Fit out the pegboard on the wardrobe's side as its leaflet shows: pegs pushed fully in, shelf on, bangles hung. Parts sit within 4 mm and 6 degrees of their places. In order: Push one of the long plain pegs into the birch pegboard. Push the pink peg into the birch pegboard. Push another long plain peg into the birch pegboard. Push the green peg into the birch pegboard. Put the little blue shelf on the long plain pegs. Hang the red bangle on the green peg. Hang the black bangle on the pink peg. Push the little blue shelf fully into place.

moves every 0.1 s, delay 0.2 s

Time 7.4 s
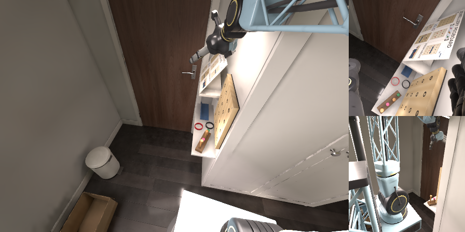C546 R543560411493565576593477529152t500408676i530590678m500590678r470590678e557502244

hold
B499500502
B497500508
B494500517
B491500525
B488500533
R499500499 B486499541
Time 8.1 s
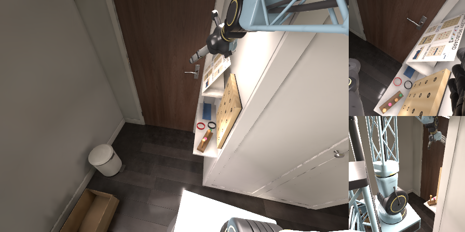C546 R543560411493565576593477529152t500408676i530590678m500590678r470590678e557502245

B483499549
R498499500 B480499555
B478499560
B476499566
R500500499 B475498571
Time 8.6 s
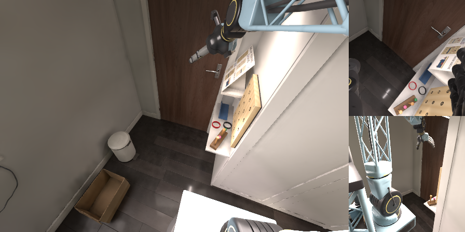C546 R542560411493565576593477529152t500408676i530590678m500590678r470590678e556502244

B473498576
R499500499 B472498577
B471498578
B471498580
B471498580
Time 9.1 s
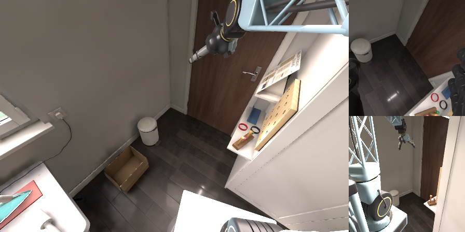C546 R542560411493565576593477529152t500408676i530590678m500590678r470590678e556502244

B471498580
B472498578
B473498575
B474498572
B476498567
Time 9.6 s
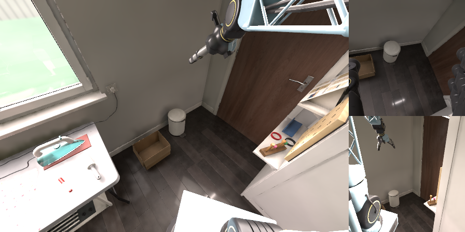C546 R542560411493565576593477529152t500408676i530590678m500590678r470590678e557502244

B478498562
B480498556
R501500500 B482499549
R501499500 B484499542
R502500501 B487499536
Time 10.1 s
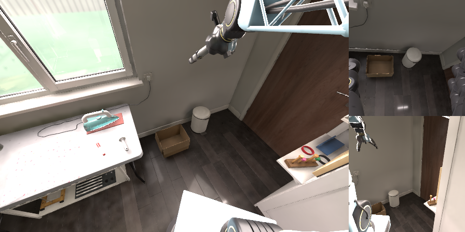C546 R542560411493565576593476529152t500408676i530590678m500590678r470590678e557502244

B490499528
R501500500 B493499519
R502500500 B496499511
R502500500 B501499505
B508499504
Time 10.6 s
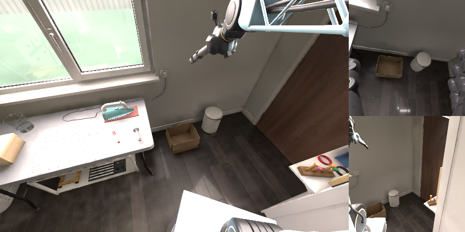C546 R542560411493565576593477529152t500408676i530590678m500590678r470590678e557502244

B517499507
B527500512
B536500518
B545501521
R500500501 B552501523
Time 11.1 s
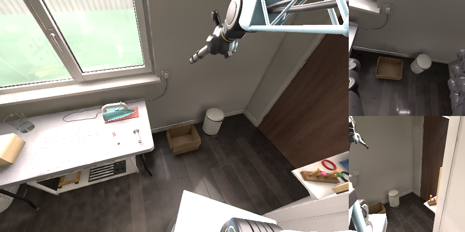C546 R543560411493565576593477529152t500408676i530590678m500590678r470590678e556502242

B558501524
B564501526
B568502528
B570502529
R499500500 B571502528
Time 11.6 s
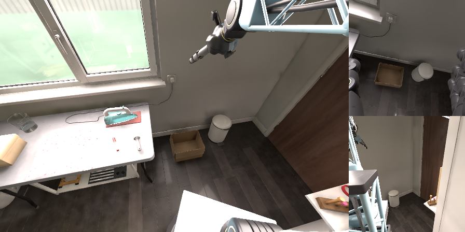C546 R542560411493565576593477529152t500408676i530590678m500590678r470590678e556502244

B572502527
B570502527
B567502525
B562502523
B556502520
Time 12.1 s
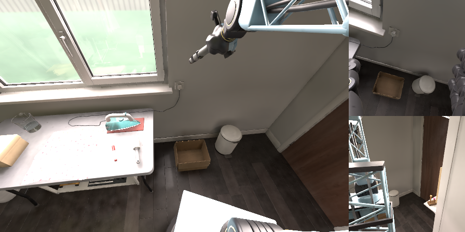C546 R542560411493565576593477529152t500408676i530590678m500590678r470590678e556502244

B549502517
R501499499 B542501514
B533501510
R501500499 B524501508
B514501504
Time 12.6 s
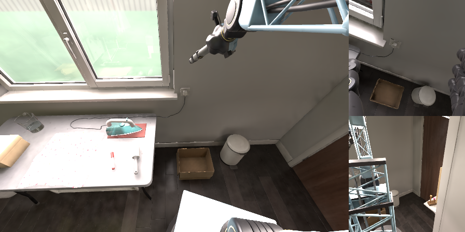C546 R543561411493565576593477529152t500408676i530590678m500590678r470590678e556502243

B505501499
B501501494
B501501488
B502501481
B502501474
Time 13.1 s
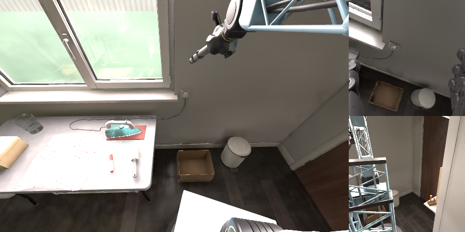C546 R543560411493565576593477529152t500408676i530590678m500590678r470590678e556502244

R501499500 B503501467
B505501461
R502500500 B506501455
B507501449
R501500499 B507500443
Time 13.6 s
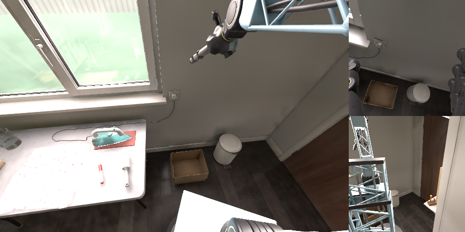C546 R543560411493565576593477529152t500408676i530590678m500590678r470590678e557502244

B508500438
B508500434
R501499500 B509500430
B510500425
R501500500 B511500422
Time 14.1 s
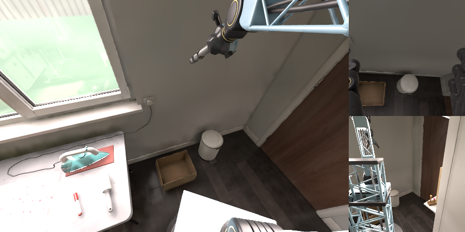C546 R543560411493565576593477529152t500408676i530590678m500590678r470590678e557502244

B511500419
B511500417
B511500415
B511500414
B511500414
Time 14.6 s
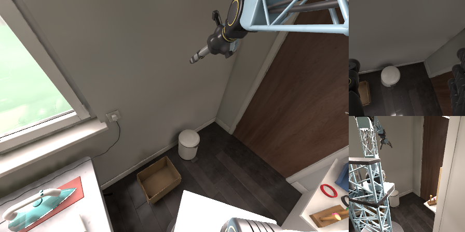C546 R543560411493565576593477529152t500408676i530590678m500590678r470590678e556502244

B511500415
B511500416
B511500417
B511500420
B510500423
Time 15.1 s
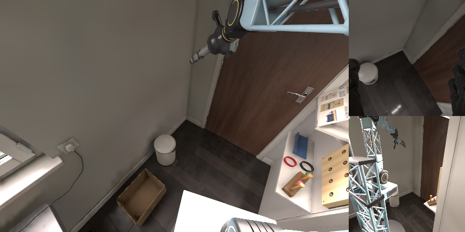C546 R543560411493565576593477529152t500408676i530590678m500590678r470590678e556502244

B510500426
B509500430
B509500434
B508500440
B507500446
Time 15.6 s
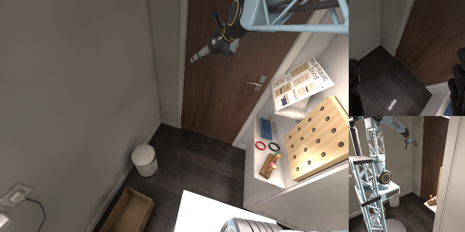C546 R543560411493565576593477529152t500408676i530590678m500590678r470590678e557502244

R499500500 B507500452
B506500459
B505500465
B504501472
R499499499 B503501480
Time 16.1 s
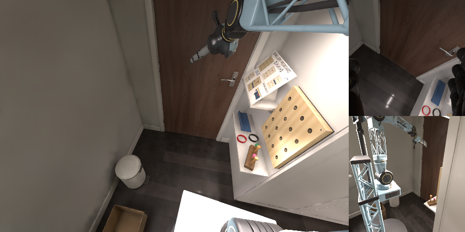C546 R543561411493565576593477529152t500408676i530590678m500590678r470590678e557502244

B502501487
B501501494
hold
R499500500
hold
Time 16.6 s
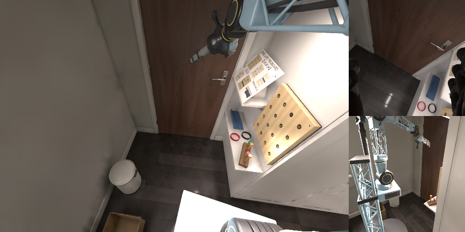C546 R543560411493565576593477529152t500408676i530590678m500590678r470590678e556502244

R500500500
hold
hold
B500500500
R502501500
R505504501501499498500
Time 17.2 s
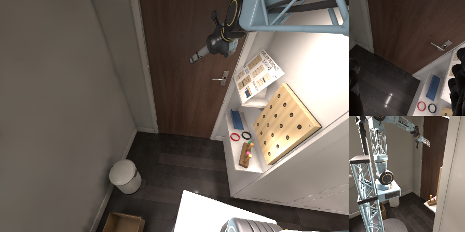C546 R543560411493565576593477529152t500408676i530590678m500590678r470590678e557502244

R509507502502498496500
R512509502503497495500
R516512501504497493500
R520514501504497491500e496500498
R523516500505497490500e495500499
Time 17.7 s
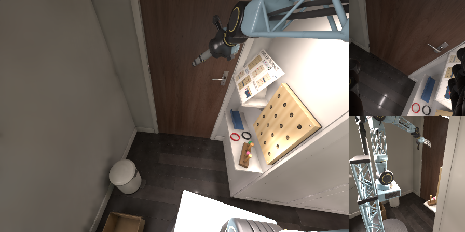C546 R549565412495562579589467532152t500408676i530590678m500590678r470590678e557502244

R528518500505497489500e496500499
R530519498505497488500e498500499
R529518497505497487500e498500499
R529518495504498487500e497500499
R529518494504499487500e497500499
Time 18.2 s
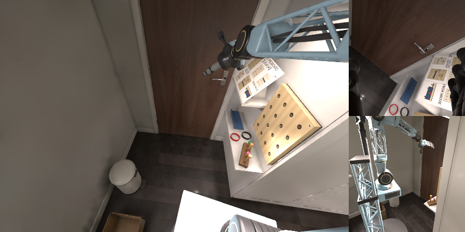C546 R563574412503555584578446533152t500408676i530590678m500590678r470590678e555502244

R529517493503499487500e497500500
R526515492503499488500e497500500
R524512492502500490500e497500499
R520510492501500491500e497501500
R516508494501500493500e497501500
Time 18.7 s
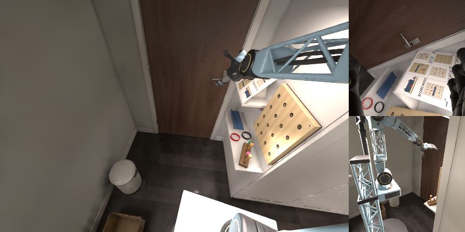C546 R576581409511549587565430531152t500408676i530590678m500590678r470590678e554502243

R511505496501500495500e498500500
R506503497e499500500
R503501498e499500500
Re499500500
hold
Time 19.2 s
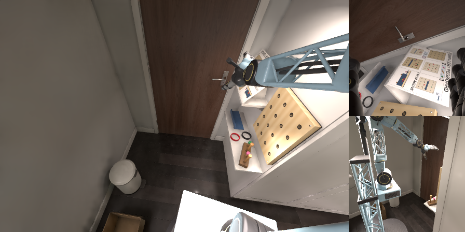C546 R581584407515547587559425530152t500408676i530590678m500590678r470590678e553502243

hold
Ri500501499r500501499
Ri500509496r500509496
Ri500517491r500517491
Ri500527485r500527485
Ri500521487r500521487
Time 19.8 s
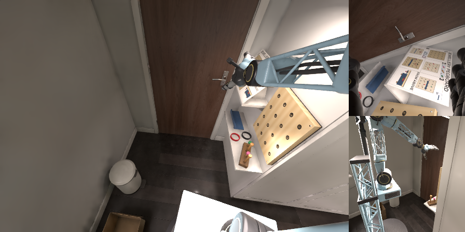C546 R581584407515547587559425530152t500408676i530598675m500590678r470598675e553502243

Ri500516489r500516489
Ri500509492r500509492
hold
hold
Rt500503500m500497500
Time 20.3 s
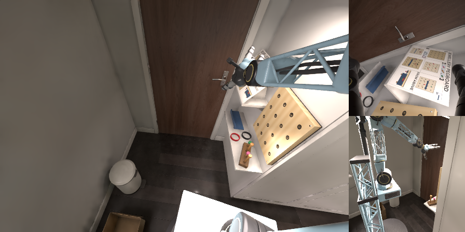C546 R581584407515547587559425530152t500407676i530622659m500590678r470622659e553502243

R500501501t500506500m500494500
Rt500509500m500491500
Rt500510500m500490500
Rt500510500m500490500
Rt500509499m500490499
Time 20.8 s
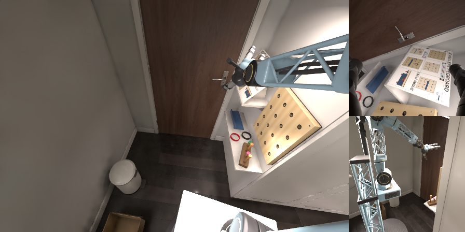C546 R581584407515547587559425530144t500415676i530624657m500582679r470624657e553502244

Rt500507499m500490499
Rt500506499m500490499
Rt500506500m500489500
R500501500500501500500t500507500m500489500
R500503501500501502500t500508500m500489500
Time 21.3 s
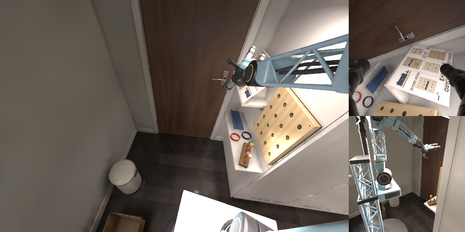C546 R581584407515547587559425530113t500428676i530624657m500564678r470624657e553502244

R501505502501502504500t500509500m500489500
R501508504501502506500t500509500m500488500
R502511504502504507500t500509500m500488501
R500514506502504509500t500509500m500488500
R502516506502506510500t500509500m500488500
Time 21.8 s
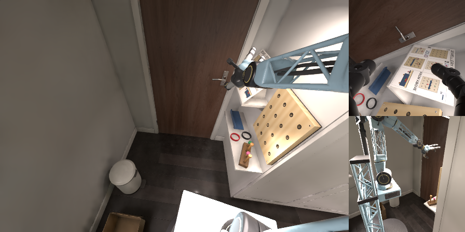C546 R581587409514547587565429527088t500437676i530624657m500549678r470624657e555502247

R502519506502507512500t500509500m500488500
R504521506503508513500t500509500m500490500
R504525506503508514500t500510500m500495500
R506527506503510515500t500511500m500497500
R508530505503511516500t500512500
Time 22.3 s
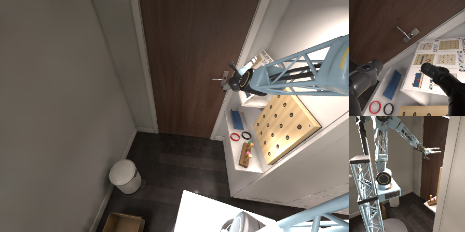C546 R583598412515546587583446514057t500451676i530624657m500531678r470624657e560502256

R509532503503513516500t500512500
R511535502502514516500t500501500m500497500
R512538500502515516500t500508498i500497503m500486496r500497503
R513540497502517516500t500502500i500501500m500500501r500501500
R515542493502518515500t500505500m500503501
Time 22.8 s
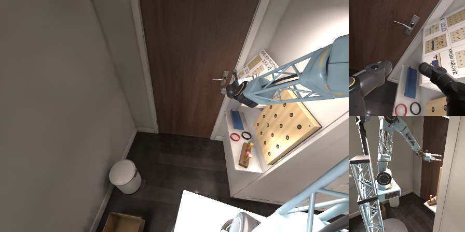C546 R587613414521548585595470493044t500462676i530624657m500529678r470624657e568505269

R515544490501519514500m500507502
R517546487501520514500t500503500
R517547484500520513500
R517547479499521511500
R516547475499521509500
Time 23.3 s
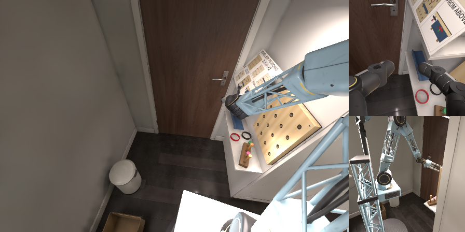C546 R597639408536554576590500457038t500467676i530625657m500529678r470625657e576510285

R515546472499521508500
R515545469498521507500
R514542467498521506500
R512539465497521504500
R511536463497520502500
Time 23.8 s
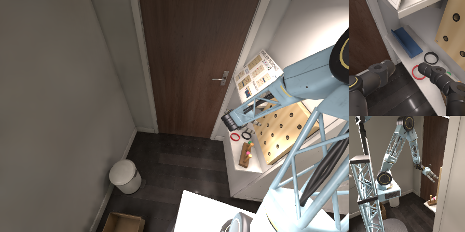C546 R604661395552562560570510429038t500468676i530625657m500529678r470625657e582518301

R510533462496518501500
R509530463496517501500
R508526463496516500500
R506522465497515499500
R505518467497514498500e505515519
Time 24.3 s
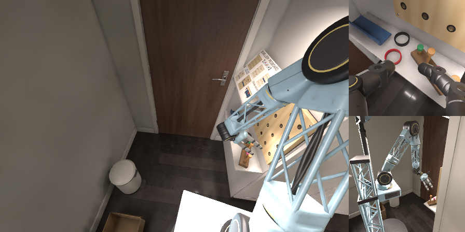C546 R610679375565566537542509410038t500468676i530625657m500529678r470625657e584526314

R504515470496512498500e506514517
R503513473496510498500e504512514
R502510477497508498500
R502508481498507498500
R502506485498506498500
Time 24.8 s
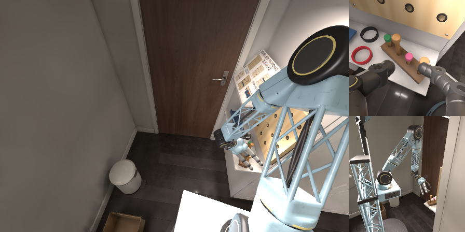C546 R613689357574566517520502402038t500468676i530625657m500529678r470625657e586532322

R501504489
R500502494499502500500
hold
hold
hold
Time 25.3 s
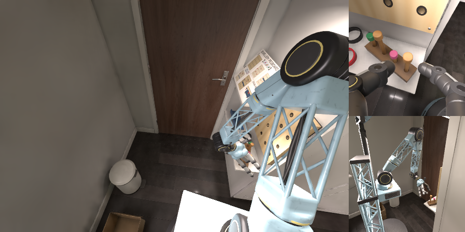C546 R614690351575565511514500401038t500468676i530625657m500529678r470625657e586534324

R506507500
R513515501
R518521502
R518521503
R516519502
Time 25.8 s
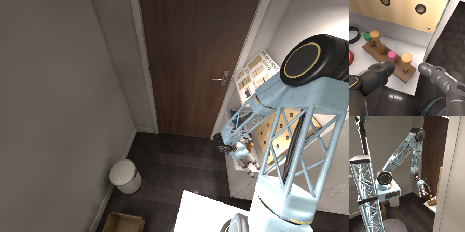C546 R618696352575565511514500401038t500468676i530625657m500529678r470625657e589539328

R514515502
R508508501
R503502500
hold
hold
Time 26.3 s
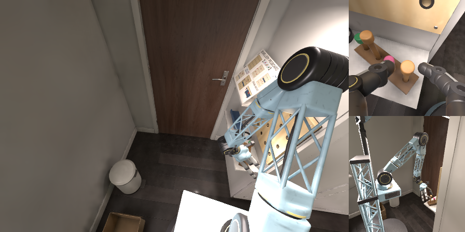C546 R624702353575565511514500401038t500468676i530625657m500529678r470625657e594544332

Rt500502500m500498500
Rt500505500m500494500
hold
Rt500505500m500494500
Rt500505500m500494500
Rt500505500m500494500
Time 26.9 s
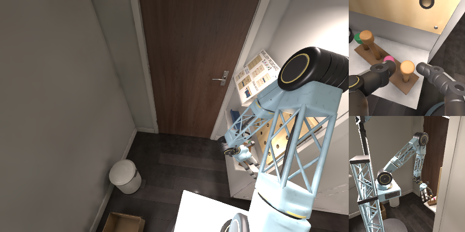C546 R624702353575565511514500401028t500472676i530625657m500524678r470625657e594544332

Rt500505500m500494500
Rt500500501m500499499
Rt500509497i500497502m500484494r500497502
Rt500519492i500494505m500470485r500494505
R500498500t500527487i500493506m500461478r500493506
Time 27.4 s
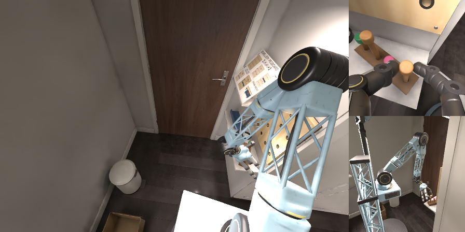C546 R624702353575565511514500401020t500476676i530624657m500519678r470624657e594544332

R500489500i500492506m500462479r500492506
R500478500t500526488i500492506m500462479r500492506
R499469500498499499500i500492506r500492506e493474476
R499467503496496498500i500492505m500461479r500492505
R499475509489490495500i500492505r500492505
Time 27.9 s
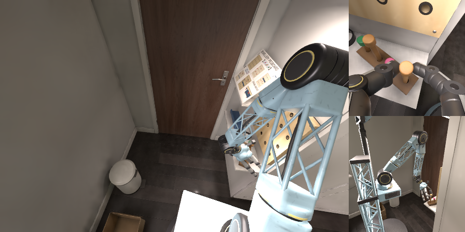C546 R624696353575565511515500401016t500478675i530614665m500517677r470614665e592537325

R498483514483485492500i500492505r500492505
R497489518480482490500i500492505r500492505
R497490518479481490500i500492505r500492505
R497491517479481490500
R497491518479481490500
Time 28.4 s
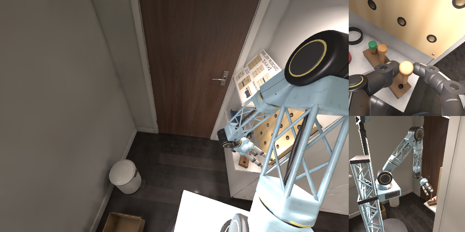C546 R623685360581557514538468413016t500478675i530601674m500517677r470601674e585533324

R497491517479480490500
R497490517479480490500
R498490517480481490500
R498490518480481490500
R498490517479480490500
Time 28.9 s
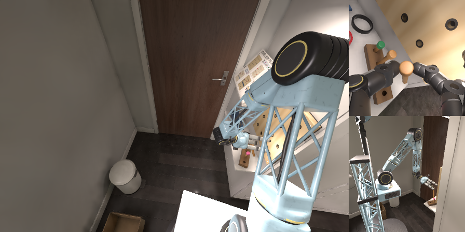C546 R621679370584549523554432450016t500478675i530598676m500517677r470598676e579534326

R498490516479480490500
R497490516480481491500
R498490517480481491500
R498489517479480490500
R498490517479480490500
